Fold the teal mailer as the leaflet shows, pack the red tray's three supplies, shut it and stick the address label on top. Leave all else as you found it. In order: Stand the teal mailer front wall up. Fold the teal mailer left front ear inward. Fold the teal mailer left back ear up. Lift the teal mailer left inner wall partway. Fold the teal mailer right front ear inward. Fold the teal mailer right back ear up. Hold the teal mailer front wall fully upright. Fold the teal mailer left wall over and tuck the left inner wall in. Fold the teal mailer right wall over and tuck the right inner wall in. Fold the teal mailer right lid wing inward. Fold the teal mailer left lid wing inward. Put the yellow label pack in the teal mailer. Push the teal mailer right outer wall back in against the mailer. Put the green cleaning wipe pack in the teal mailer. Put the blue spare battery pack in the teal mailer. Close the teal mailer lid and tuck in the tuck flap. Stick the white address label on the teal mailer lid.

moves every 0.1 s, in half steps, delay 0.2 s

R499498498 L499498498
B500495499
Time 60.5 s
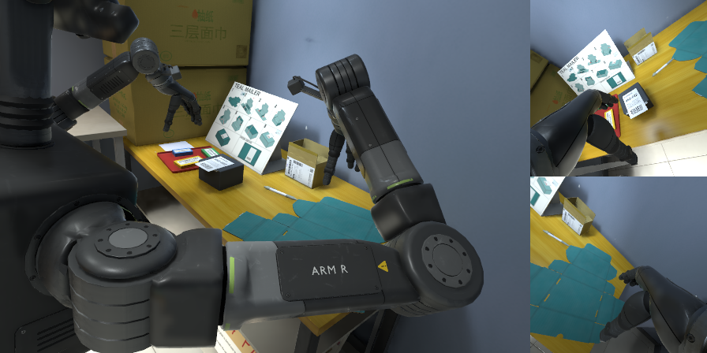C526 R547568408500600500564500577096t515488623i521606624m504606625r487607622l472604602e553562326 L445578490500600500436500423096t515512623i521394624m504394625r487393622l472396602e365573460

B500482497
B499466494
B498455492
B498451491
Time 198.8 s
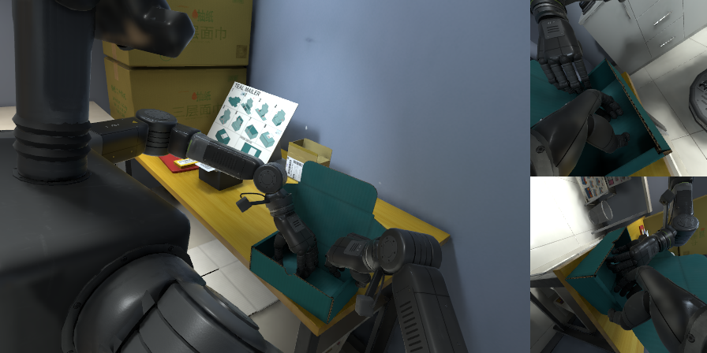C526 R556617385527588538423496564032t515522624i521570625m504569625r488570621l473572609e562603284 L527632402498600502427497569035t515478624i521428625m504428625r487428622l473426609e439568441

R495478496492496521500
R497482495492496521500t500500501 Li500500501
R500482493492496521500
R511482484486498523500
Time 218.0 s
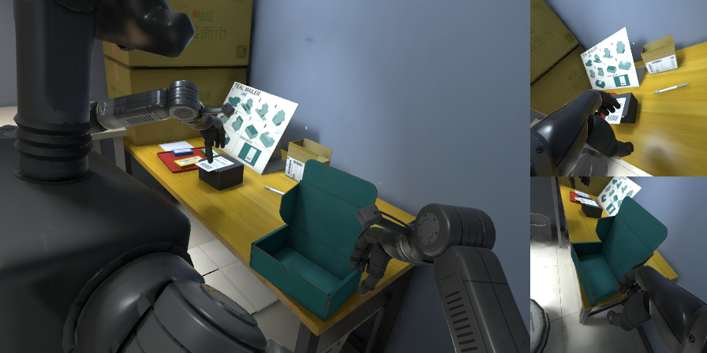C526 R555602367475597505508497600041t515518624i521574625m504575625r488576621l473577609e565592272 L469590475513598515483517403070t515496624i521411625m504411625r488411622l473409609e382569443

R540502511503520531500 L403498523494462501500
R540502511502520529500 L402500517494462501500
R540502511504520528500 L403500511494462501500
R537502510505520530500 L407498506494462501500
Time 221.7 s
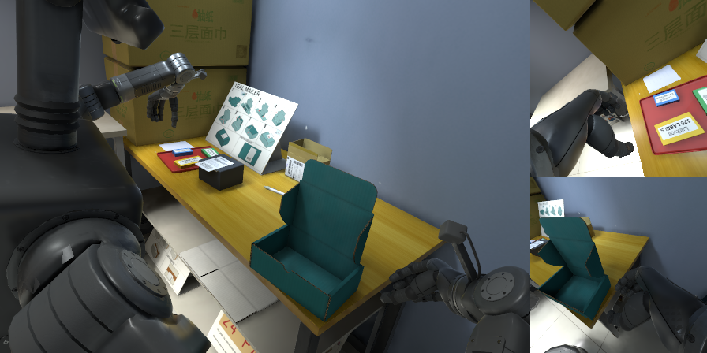C526 R566602359445573540563505578041t515518624i521574625m504575625r488576621l473577609e531597266 L427591539500600499573499432070t515496624i521411625m504411625r488411622l473409609e385564475

B503516476
hold
hold
hold
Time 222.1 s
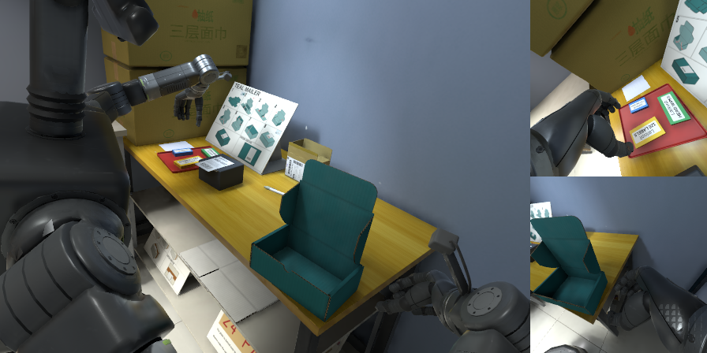C526 R564602355448573544569505572041t515518624i521574625m504575625r488576621l473577609e521597265 L441591545499600499567500426070t515496624i521411625m504411625r488411622l473409609e393564486

L498500501
hold
hold
hold
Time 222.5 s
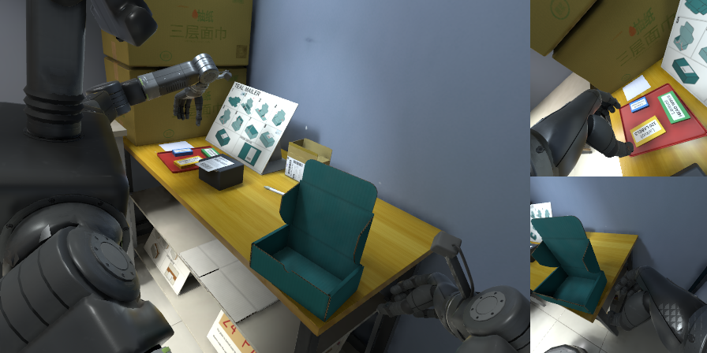C526 R565602355448573544569505572041t515518624i521574625m504575625r488576621l473577609e522597265 L440590545500600499568500426070t515496624i521411625m504411625r488411622l473409609e393564485

hold
L496524500
L492554505
L488570507
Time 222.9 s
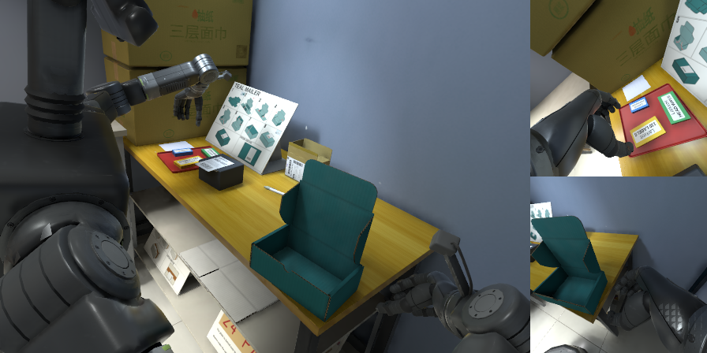C526 R564602355448573544569505572041t515518624i521574625m504575625r488576621l473577609e522597265 L440590545500600500567500426070t515496624i521411625m504411625r488411622l473409609e393564486

L490564506502500499500
L494540501
hold
L499498498
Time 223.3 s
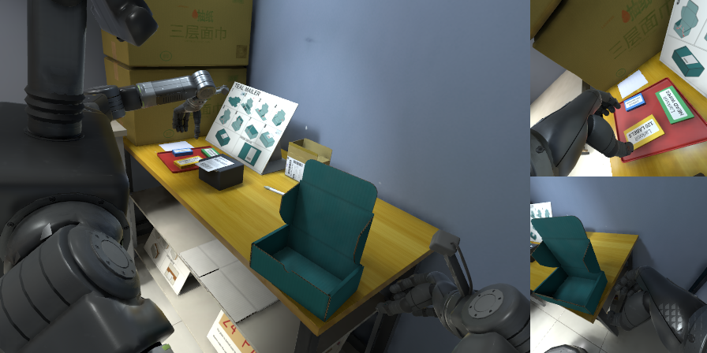C526 R564602355448573544569505572041t515518624i521574625m504575625r488576621l473577609e522597265 L438605547500600500567500426070t515496624i521411625m504411625r488411622l473409609e389566485

L499496498
hold
hold
hold
R499498498
L499496498
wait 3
L500544496t500502500i500498500m500498500r500497500l500498499
L503588493
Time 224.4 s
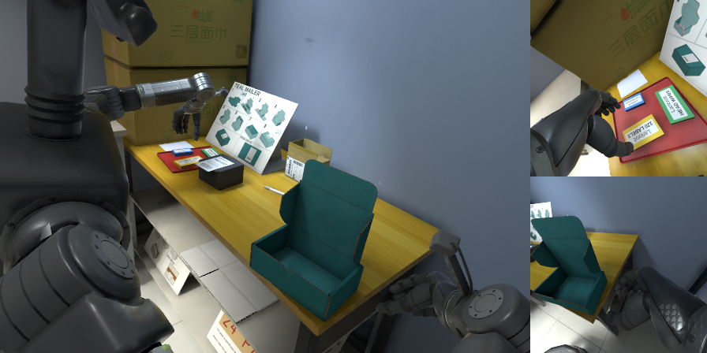C526 R564602355448573544569505572041t515518624i521574625m504575625r488576621l473577609e522597265 L438605547500600500567500426070t515496624i521411625m504411625r488411622l473409609e389566485

L501610494
L501596497l499497499
L498572497
L498544497
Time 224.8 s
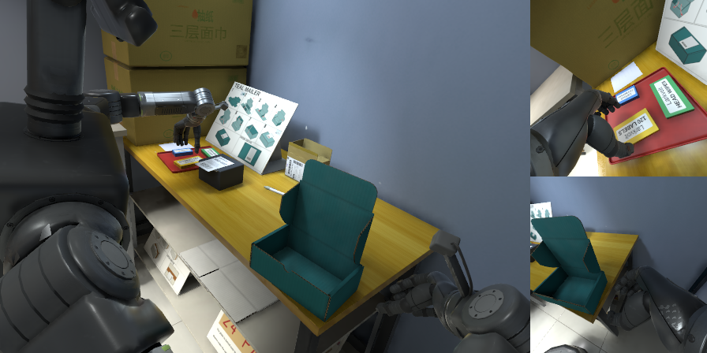C526 R564602355448573544569505572041t515518624i521574625m504575625r488576621l473577609e522597265 L439619546500600500567500426073t515497624i521409625m504409625r488408622l473410609e389569484

L499520498
hold
hold
hold
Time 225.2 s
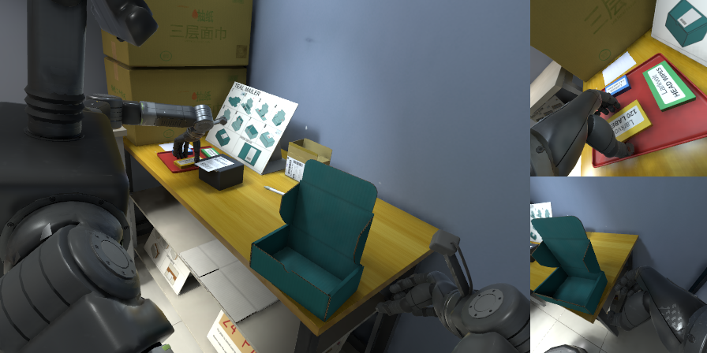C526 R564602355448573544569505572041t515518624i521574625m504575625r488576621l473577609e522597265 L439631546500600500567500426073t515497624i521409625m504409625r488408622l473408608e390572484

Lt500494500i500505500m500505500r500505500l500505501
hold
Li500505500m500505500l500505500
Lt500495500i500505500m500505500r500505500l499500499
Lt500495500i500505500m500505500r500505500l499498499
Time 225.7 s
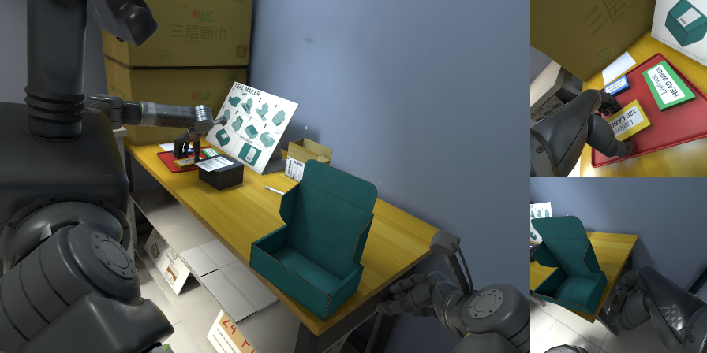C526 R564602355448573544569505572041t515518624i521574625m504575625r488576621l473577609e522597265 L439631546500600500567500426065t515493624i521413625m504413626r488412622l473414610e390572484

Lt500495500i500505500m500505500r500505500l499497498
Lt500501500i500505500m500505500r500505500l499497498
Lt500497500i500501500m500501500r500506500l499500498
Lt501489499i500503499m500501499l499504498
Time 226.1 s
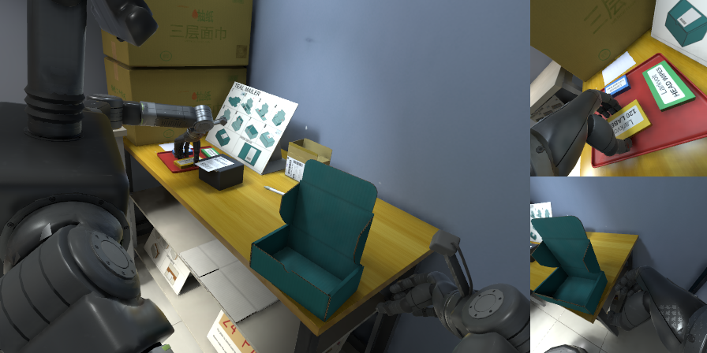C526 R564602355448573544569505572041t515518624i521574625m504575625r488576621l473577609e522597265 L439631546500600500567500426056t515489624i521418625m504418626r488417622l474418611e390572484

Lt501481498i500506499m500502499r500502500l499504498
Lt501481498i500507500m500503499
Lt500481497i500510499m500506499r500503499l500502500
hold
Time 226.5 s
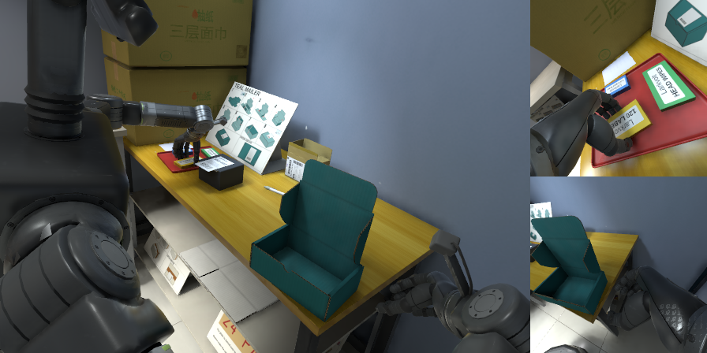C526 R564602355448573544569505572041t515518624i521574625m504575625r488576621l473577609e522597265 L439631546500600500567500426054t516488624i521419625m504419625r487420622l473421609e390572484

Lt499482498
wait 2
L500458496
L502420492500502500500
L507400477500508500500
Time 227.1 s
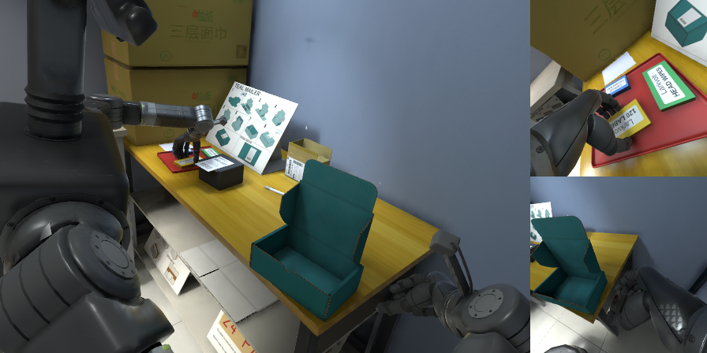C526 R564602355448573544569505572041t515518624i521574625m504575625r488576621l473577609e522597265 L439631546500600500567500426053t516487624i521419625m504419625r487420621l473423609e390572484

L514408458500516500500
L521410440500522500500
L524414426500526500500
L527420419500528500500
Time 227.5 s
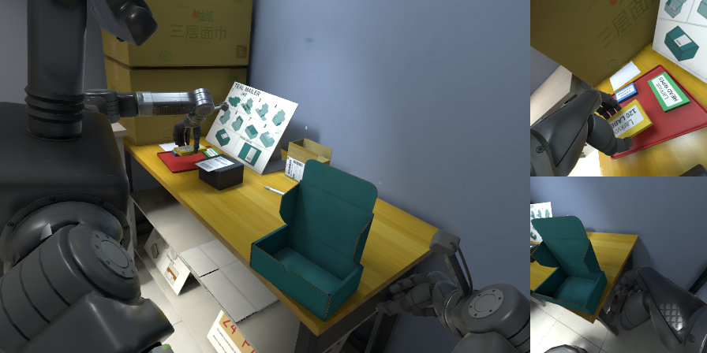C526 R564602355448573544569505572041t515518624i521574625m504575625r488576621l473577609e522597265 L440614542500600500563500423053t515488624i521419625m504419625r487420621l473423609e386568484

L528424416500530500500
L530434413497530499500
L532446412498530501500
L537460416498528501500e510492505
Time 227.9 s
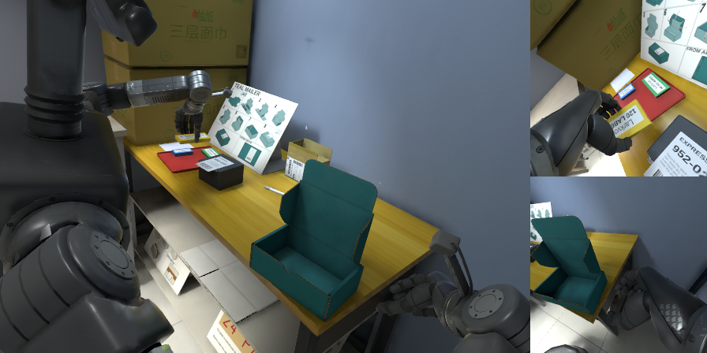C526 R564602355448573544569505572041t515518624i521574625m504575625r488576621l473577609e522597265 L446596524500600501544501410053t515488624i521420625m504419625r487420621l473423609e382563483

L538472422497526499500e516484507
L553484434497526499500t498481497m501505499r501503500e530484510
L574492442499528498500e556492514
L591496445500530500500e570500517
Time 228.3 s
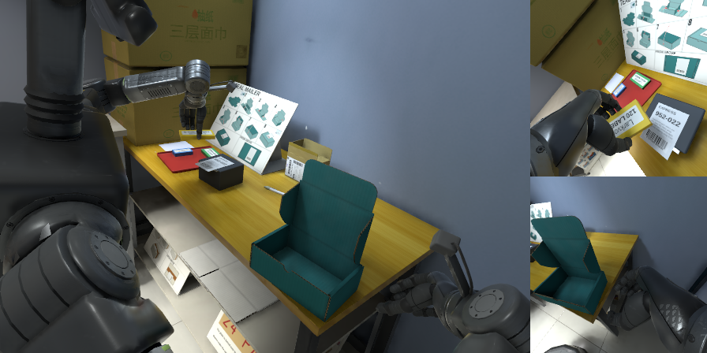C526 R564602355448573544569505572041t515518624i521574625m504575625r488576621l473577609e522597265 L454589508500600500527500404053t515488624i521420625m504419625r487420621l473423609e386561484

L597498439500530500500e581500515
L585496440500526500500e579494509
L565496445499520498500e564494505
L552498451499516498500t501482497e553494502
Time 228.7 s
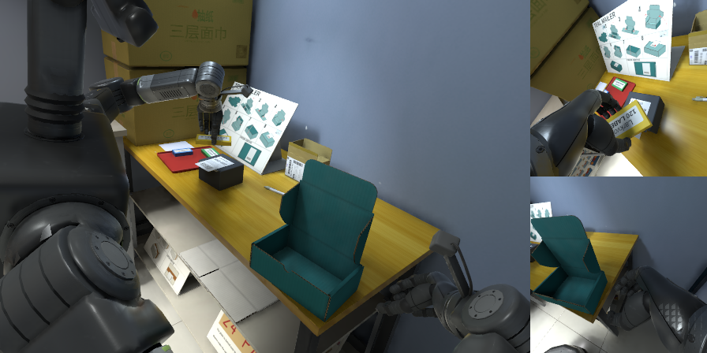C526 R565602355448573544569505572041t515518624i521574625m504575625r488576621l473577609e522597265 L470589497500600500508500400053t514487624i521420625m504419625r488419622l473423609e397561486

L548498453499514498500e552494500
L547498451500514500500e556492498
L549498446500514500500e553486498
L548498441500516500500e555480494
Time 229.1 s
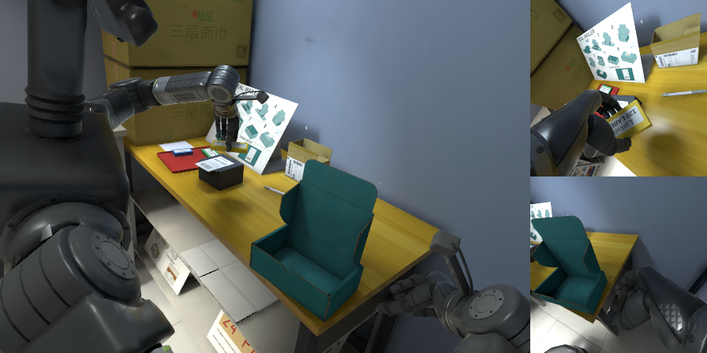C526 R564602355448573544569505572041t515518624i521574625m504575625r488576621l473577609e522597265 L484588486500600500494500400053t514487624i521420625m504419625r488419622l473423609e412559487

L549496439499516498500e556474491
L545498436499514498500e550462490
L543498433499514498500e554458485
L541496430500514500500e555456482
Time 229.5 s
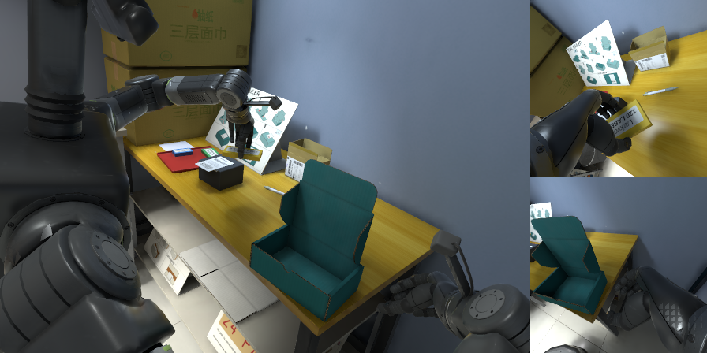C526 R565602355448573544569505572041t515518624i521574625m504575625r488576621l473577609e522597265 L493588475500600500485500401053t514487624i521420625m504419625r488419622l473423609e421556486

L539498426500514500500e554450478
L536496426500514500500e554448473
L532498423499516498500t502481498e550450471
L529500423499516498500e551448465
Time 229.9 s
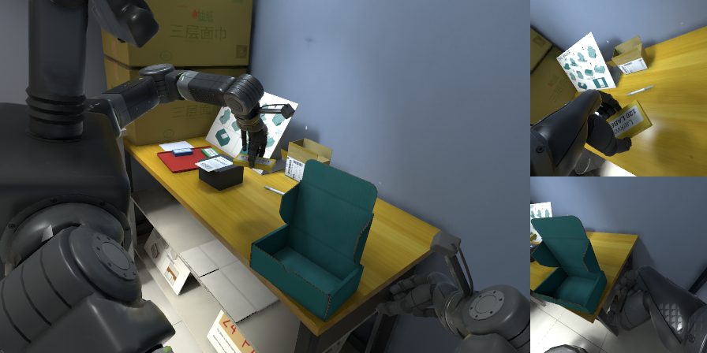C526 R565602355448573544569505572041t515518624i521574625m504575625r488576621l473577609e522597265 L502589461500600500475500403053t514487624i521420625m504419625r488419622l473423609e432546482

L527500422500514500500e551450461
L525500423500514500500e554466461
L519506424498514501500e553486464
L517502426497514499500
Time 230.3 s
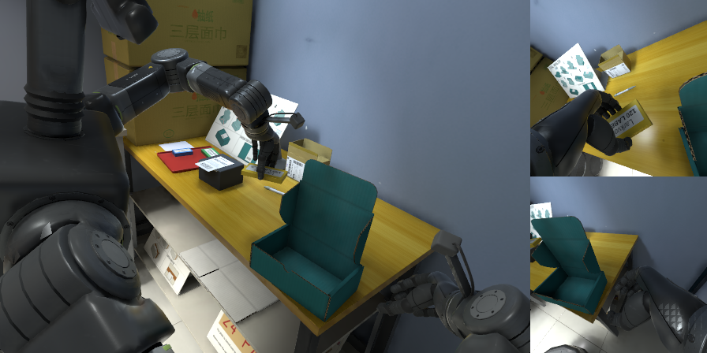C526 R565602355448573545569505572041t515518624i521574625m504575625r488576621l473577609e522596265 L509589445500600500465501406053t516487624i521419625m504419625r488420622l473423609e443535475

L514504425499516498500e546488464
L513504426499516498500e542474457
L509506431500514500500e539474457
L507506432500514500500e540486458
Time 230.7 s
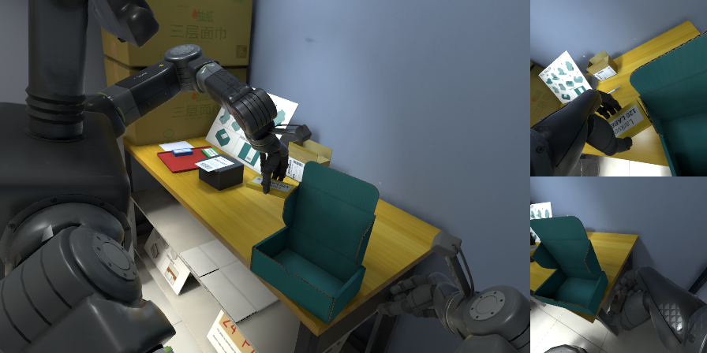C526 R565602355448573544569505572041t515518624i521574625m504575625r488576621l473577609e522597265 L513590429500600500455500411053t516487624i521419625m504419625r488420622l473423609e453533468

L505510433500516500500t499482497e539498464
L507512425497520499500e541502460
L505516410498524501500
L502518413500524500500
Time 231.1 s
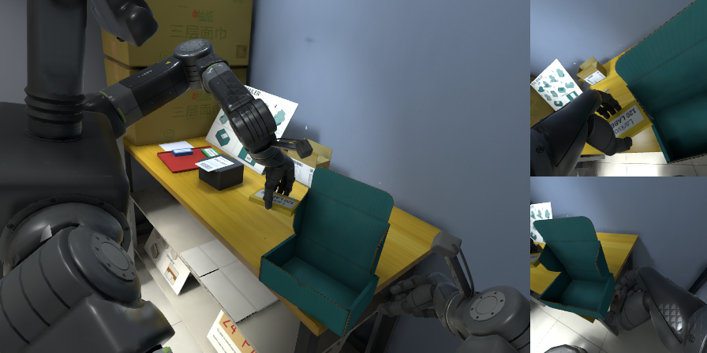C526 R565602355448573545569505572041t515518624i521574625m504575625r488576621l473577609e522597265 L516593413500600500445500417053t516487624i521419625m504419625r488420622l473423609e463529457

L499522434500518500500
L499522465499510498500
L500522488499504498500
L523526500
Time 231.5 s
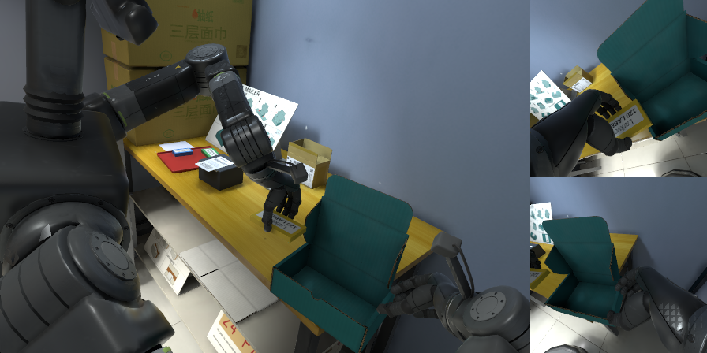C526 R565602354448573545569505572041t515518624i521574625m504575625r488576621l473577609e522597265 L517596398500600500434500425053t515487624i521419625m504419625r488420622l473423609e470531450

L559528500
L582532507
L587534521
L561528526
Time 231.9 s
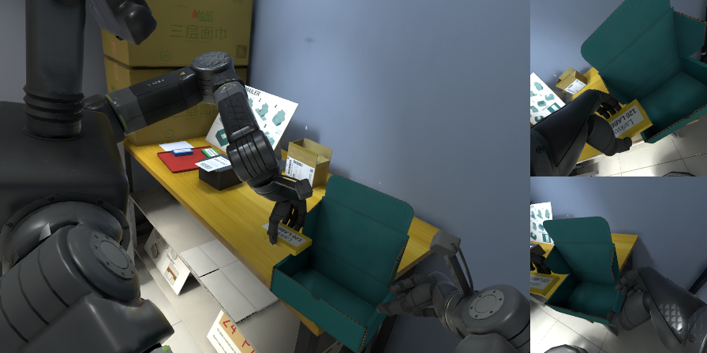C526 R564602355448573544569505572041t515518624i521574625m504575625r488576621l473577609e522597265 L522602396500600500432500426053t515487624i521419625m504419625r488420622l473423609e474535448

L527512516
hold
hold
hold
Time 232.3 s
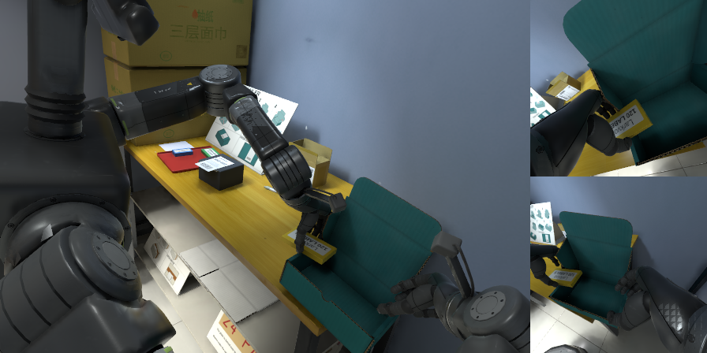C526 R565602355448573544569505572041t515518624i521574625m504575625r488576621l473577609e522596265 L535608399500600500432500426053t515487624i521419625m504419625r488420622l473423609e477540446

hold
hold
L497498502
L498498504
hold
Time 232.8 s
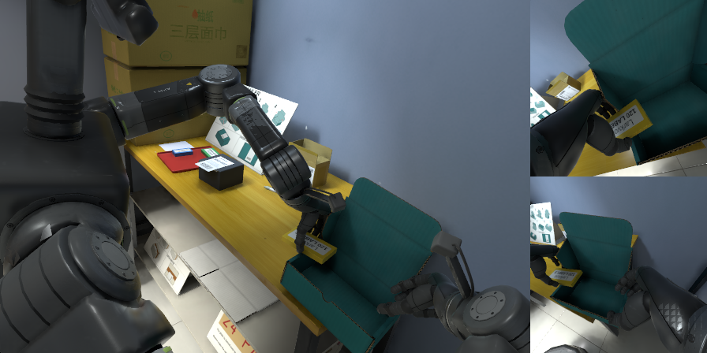C526 R565602355448573545569505572041t515518624i521574625m504575625r488576621l473577609e522597265 L535608399500600500432500426053t515487624i521419625m504419625r488420622l473423609e477540446

hold
hold
L477492482500502500500
L457484461500504500500
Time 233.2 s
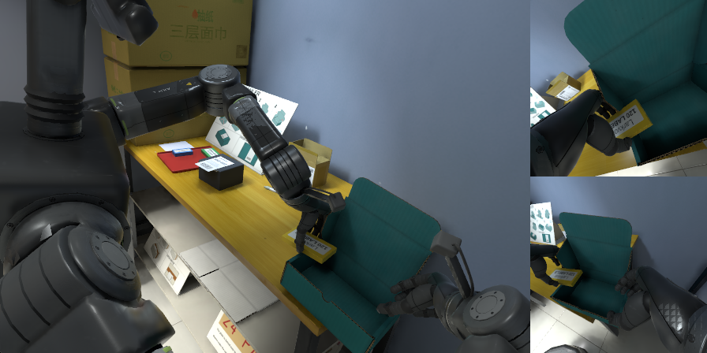C526 R565602355448573545569505572041t515518624i521574625m504575625r488576621l473577609e522597265 L535608400500600500432500426053t515487624i521419625m504419625r488420622l473423609e476540446

L445480450500506500500
L448480450500506500500
L454484453500506500500
L466486453500504500500
